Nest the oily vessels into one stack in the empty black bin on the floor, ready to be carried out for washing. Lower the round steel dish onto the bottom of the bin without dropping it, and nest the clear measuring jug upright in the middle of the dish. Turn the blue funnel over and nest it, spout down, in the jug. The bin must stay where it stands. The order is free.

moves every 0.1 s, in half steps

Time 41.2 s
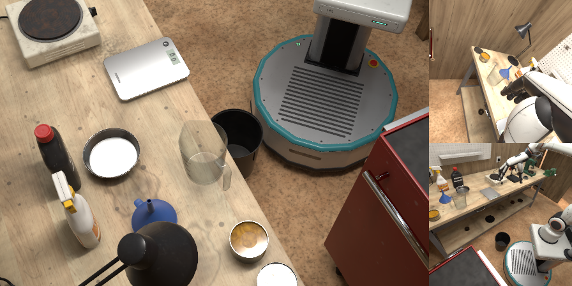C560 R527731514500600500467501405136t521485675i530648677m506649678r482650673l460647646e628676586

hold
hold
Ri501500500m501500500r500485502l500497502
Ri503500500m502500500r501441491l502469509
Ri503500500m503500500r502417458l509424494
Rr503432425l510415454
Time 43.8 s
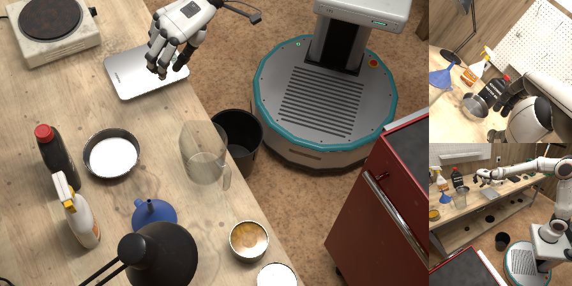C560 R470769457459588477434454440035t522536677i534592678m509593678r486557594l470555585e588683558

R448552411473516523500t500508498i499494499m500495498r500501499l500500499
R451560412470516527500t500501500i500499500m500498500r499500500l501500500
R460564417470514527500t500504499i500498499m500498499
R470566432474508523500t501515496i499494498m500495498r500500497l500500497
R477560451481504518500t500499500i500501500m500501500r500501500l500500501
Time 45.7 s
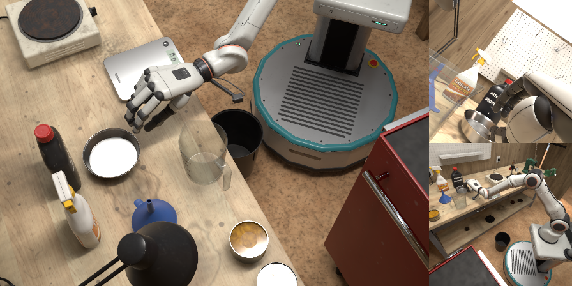C560 R455791432438568461442427464028t521542677i534591678m509591677r486557594l470555585e568708532

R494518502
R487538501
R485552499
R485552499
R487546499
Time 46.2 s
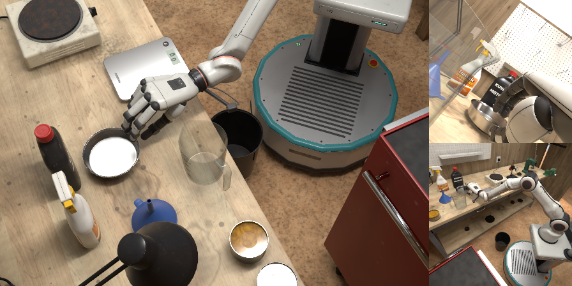C560 R451803432438568462442427464028t521542677i534591678m509591677r486557594l470555585e564715529

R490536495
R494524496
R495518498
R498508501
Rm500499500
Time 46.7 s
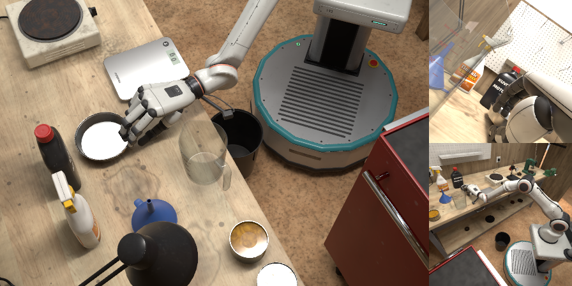C560 R449808431438568461442427464027t522543676i534591678m509593678r486557594l470555585e561721527

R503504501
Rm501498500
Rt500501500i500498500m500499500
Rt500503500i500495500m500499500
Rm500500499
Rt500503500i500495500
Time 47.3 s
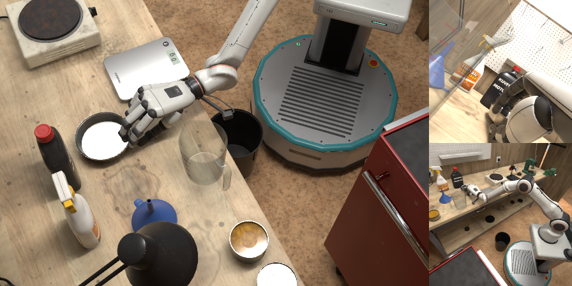C560 R449808431438568461442427464023t522546676i534586678m509594678r486557594l470555585e561721527

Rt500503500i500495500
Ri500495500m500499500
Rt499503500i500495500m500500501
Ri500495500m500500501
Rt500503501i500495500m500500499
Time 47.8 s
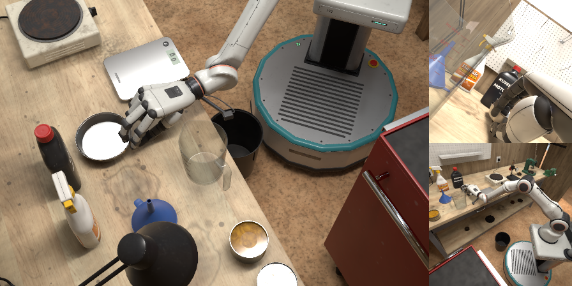C560 R449808431438568461442427464015t521550676i534578678m509595679r486557594l470555585e561721527

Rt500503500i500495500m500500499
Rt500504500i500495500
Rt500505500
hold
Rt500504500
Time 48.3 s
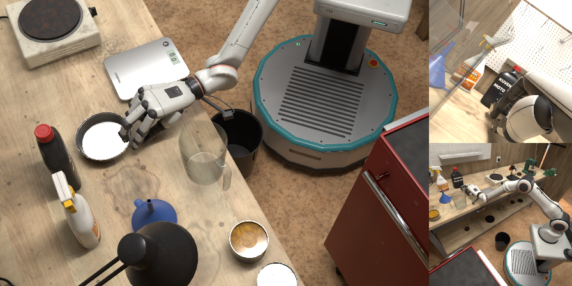C560 R449808431438568461442427464006t521556677i534573678m509595678r486557594l470555585e561721527

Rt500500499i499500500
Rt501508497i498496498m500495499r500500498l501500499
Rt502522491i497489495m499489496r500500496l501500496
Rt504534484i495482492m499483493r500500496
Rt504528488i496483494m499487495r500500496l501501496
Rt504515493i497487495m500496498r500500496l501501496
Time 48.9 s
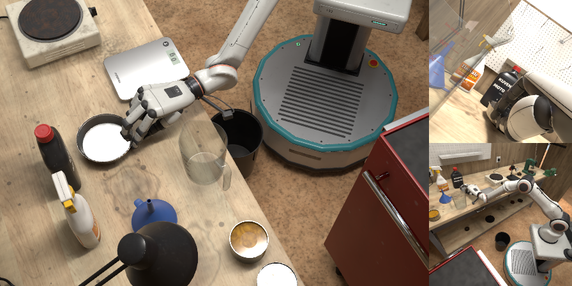C560 R449808431438568461442427464000t518568672i533572678m508585674r486557589l470556580e561721527

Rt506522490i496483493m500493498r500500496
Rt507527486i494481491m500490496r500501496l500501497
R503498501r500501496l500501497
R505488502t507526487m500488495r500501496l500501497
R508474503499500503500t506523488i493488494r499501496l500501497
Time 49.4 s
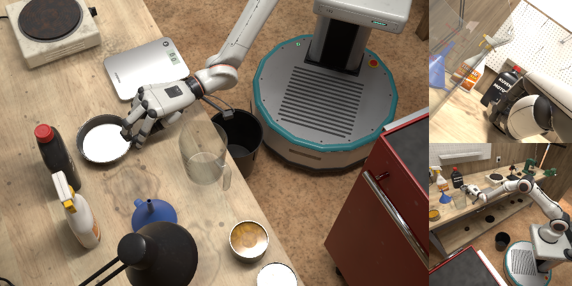C560 R449808431438568461442427464000t520573670i535564675m508587676r486558583l470558575e561720527

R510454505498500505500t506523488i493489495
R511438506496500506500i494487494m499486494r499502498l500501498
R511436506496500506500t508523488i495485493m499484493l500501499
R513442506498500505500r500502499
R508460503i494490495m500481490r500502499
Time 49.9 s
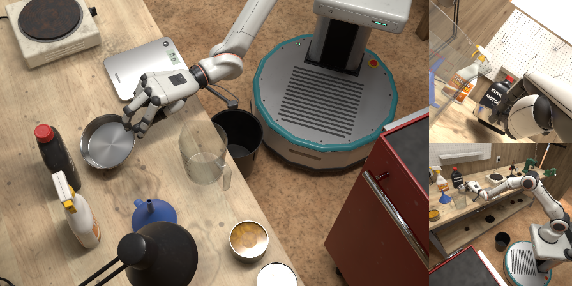C560 R452795432436565460444424466000t519574670i534562675m508590678r486560580l469559572e565712530

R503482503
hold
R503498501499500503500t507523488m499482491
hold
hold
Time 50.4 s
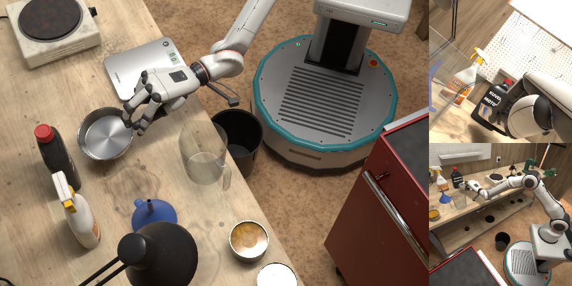C560 R452793432435565460445424466000t519574670i535562675m508589678r486561579l469559572e566711531

R503518503494500507500m500482491
R503538503491500510500
R505550502489500511500
R504542500489500511500
R505534502493500509500
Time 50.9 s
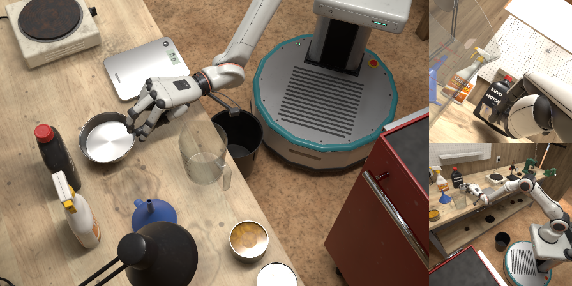C560 R453802432432558456449419472000t519574670i535562675m508589678r486561579l469559572e562719527

R503524503496500506500
R503512501m500481490
R501508502
R501504502499500503500
R503506503
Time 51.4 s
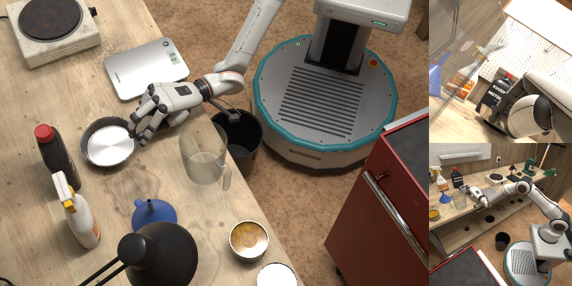C560 R452807432431556454451417473000t519574670i535562675m509589677r486561579l469559572e561724525

hold
R503498501
hold
hold
R501496502500500500500t503511495i496494498m499490496
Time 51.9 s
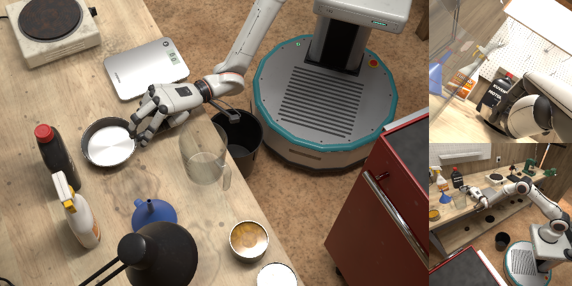C560 R453808432431556454451417473000t519574670i535562675m509589677r486561579l469559572e560724525

Rt499500500i500499500m500499500
R503496501t500499500i500500499m500501500
R503498501t501499500i500501499m501502500
Rt502499499i502506501m500502499
Rt501497500i501503500m500503500
